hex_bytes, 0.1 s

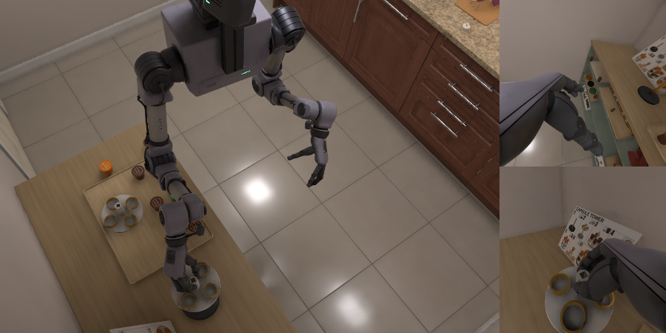R -140 1373 387, 44 87 -23, -38 -5 -92, 17, tips 15 32 123, 22 63 125, 5 66 125, -12 43 55, -28 40 51. L 208 1406 792, -65 69 -30, -60 -23 76, 96, tips 15 12 123, 26 -105 124, 5 -106 125, -16 -106 122, -40 -102 103. Base. Camera 1614, 2 87 50, 100 -2 0

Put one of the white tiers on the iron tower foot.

7E28038438017F27F5F9A800800800800800800800800800800800800800800800800800800800800800000800800800800800800800800800800800800800800800800800800
